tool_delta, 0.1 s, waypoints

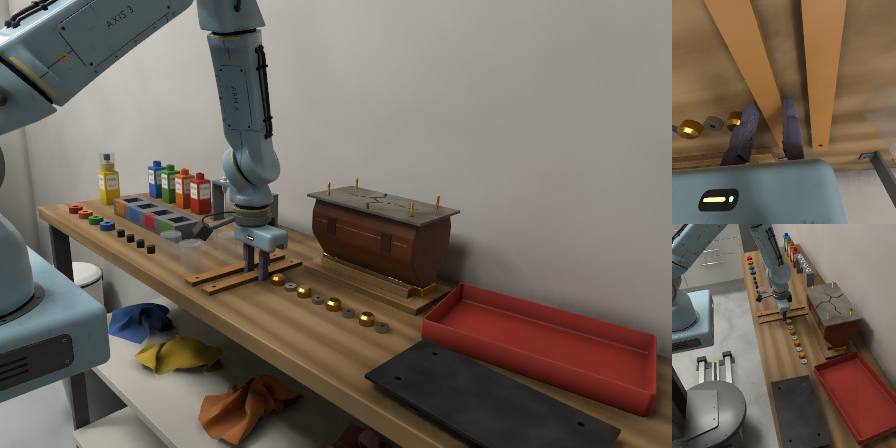R -140 334 818, 0 100 0, -74 0 67, 30. Base. Camera 350, 1 28 96, 100 -5 0

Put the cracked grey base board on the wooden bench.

R502501482500500499500 B500500500
